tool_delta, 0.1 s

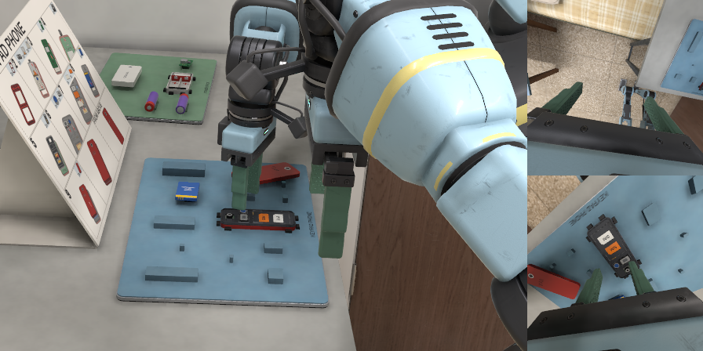R 12 618 1177, 0 100 0, -32 0 -95, 48. L 83 391 718, 0 100 0, -2 0 100, 110. Base. Camera 1467, 3 45 89, 100 -6 0

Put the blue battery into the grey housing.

R471494501500500540500 L500500500 B500500500
